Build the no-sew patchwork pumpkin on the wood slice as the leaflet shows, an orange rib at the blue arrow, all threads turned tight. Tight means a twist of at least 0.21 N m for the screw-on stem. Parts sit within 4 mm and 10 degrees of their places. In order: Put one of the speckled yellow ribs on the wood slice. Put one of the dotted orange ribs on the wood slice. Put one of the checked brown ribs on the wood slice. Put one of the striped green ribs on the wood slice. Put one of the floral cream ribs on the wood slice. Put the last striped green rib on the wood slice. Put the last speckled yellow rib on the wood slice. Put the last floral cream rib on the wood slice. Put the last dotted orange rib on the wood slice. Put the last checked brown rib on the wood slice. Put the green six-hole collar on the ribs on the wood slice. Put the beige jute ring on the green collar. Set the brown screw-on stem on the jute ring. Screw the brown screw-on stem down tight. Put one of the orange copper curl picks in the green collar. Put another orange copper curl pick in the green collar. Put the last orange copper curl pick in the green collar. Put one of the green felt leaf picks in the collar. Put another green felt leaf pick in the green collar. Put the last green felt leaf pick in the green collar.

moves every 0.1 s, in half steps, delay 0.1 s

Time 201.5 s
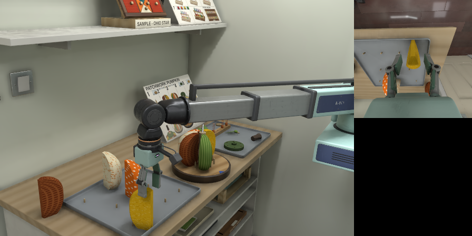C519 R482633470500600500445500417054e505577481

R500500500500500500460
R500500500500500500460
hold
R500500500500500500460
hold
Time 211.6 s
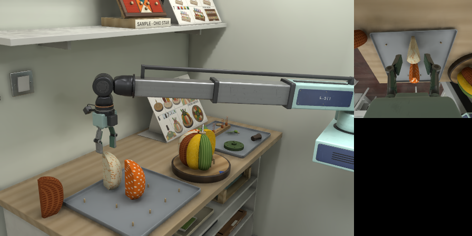C519 R439629534500600500557500582053e463573537

R500544500
R500530500
hold
hold
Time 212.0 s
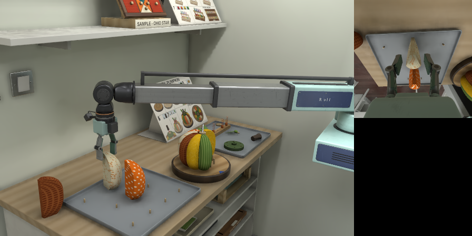C519 R439635534500600500558500582054e463579537

R500502500500500500460
R500500500500500500460
R500500500500500500460
R500500500500500500460
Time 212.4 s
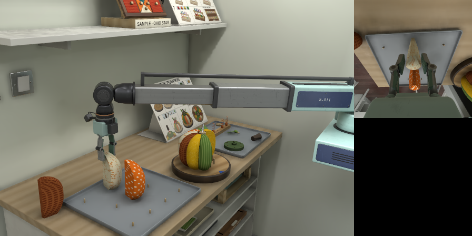C519 R439636534500600500558500582030e464580537

hold
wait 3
R500478500
R502454501
R511420504
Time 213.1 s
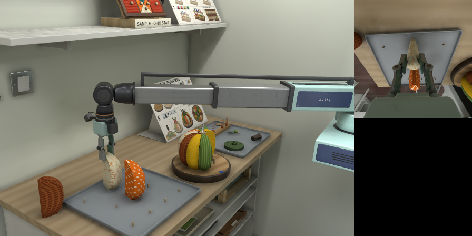C519 R439635534500600500558500582029e464579537

R527400508500498500500
R561396521500496500500
R593408531500494500500
R624424540500490500500
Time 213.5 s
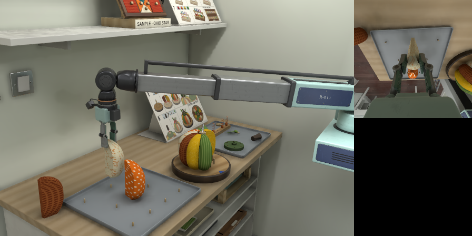C519 R442622535500600500557500582029e467567538

R641438546500488500500
R648446550501486498500
R650450550501484498500
R650450548501484498500
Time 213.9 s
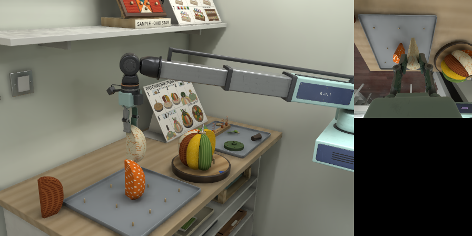C519 R463610542499600500552501585029e488557545

R652452549500484500500
R652450549500484500500
R652452551501484498500
R652450551501484498500
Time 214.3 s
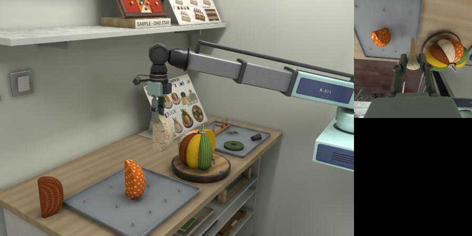C519 R487602549499600500544500590029e512551552

R652452549501484498500
R652450549500484500500
R652452549500484500500
R650452550501484498500
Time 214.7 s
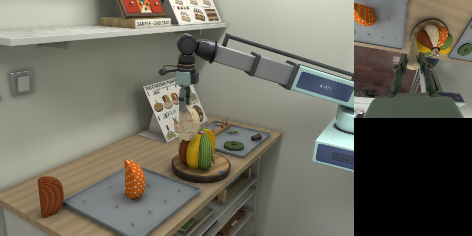C519 R512594557499600500536500593029e536544559

R648456550501484498500
R636472548501486498500
R620496545501488498500
R584538539501488498500
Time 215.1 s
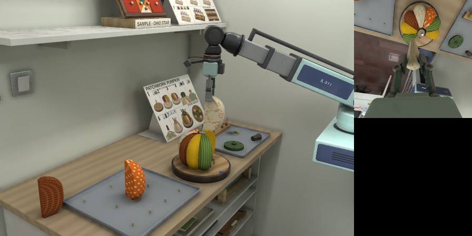C519 R535587565500600500528500596029e559539566

R546576533501490498500
R504612526500492500500
R478630518
R464630514
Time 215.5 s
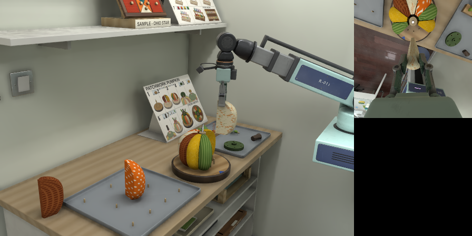C519 R545597571500600500522500598029e569548571

R464618510
R469594507
R477570506
R487542502
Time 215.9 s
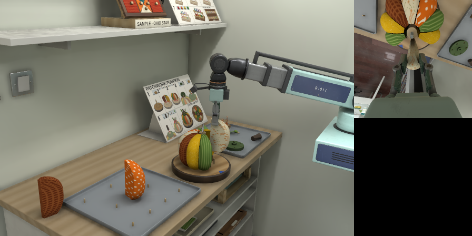C519 R540616573500600500521500598029e564564572

R493522502
hold
hold
R500500500
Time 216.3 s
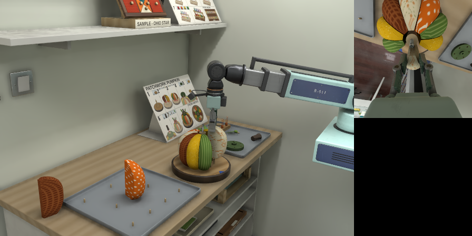C519 R538621573500600500521500598029e563568572

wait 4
R501500498
hold
hold
R500502500
R500506500
R500510500
R501512498
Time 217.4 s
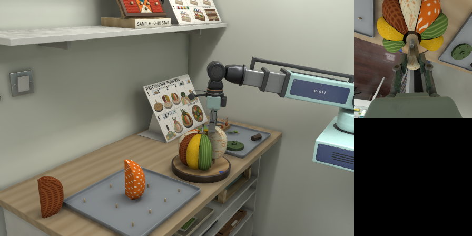C519 R538622573500600500521500598029e563569572

R501514498
R500514500503500499500
R500514500
R500514500
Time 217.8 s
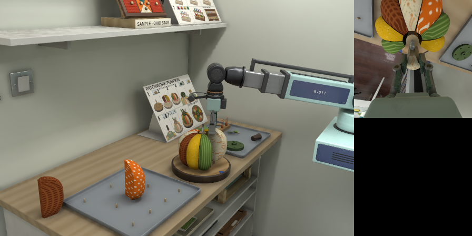C519 R538624573500600500521500598029e563570572

R500514500500500500500
R500514500
R500514500
R500514500
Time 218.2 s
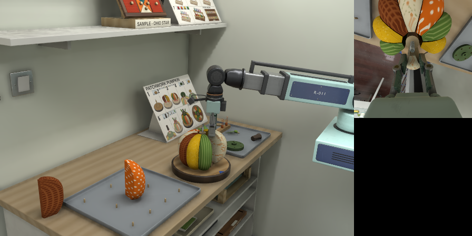C519 R538626573500600501521499598029e563572572

R500514500
R500514500
R500512500500500500510
R500508500500500500509
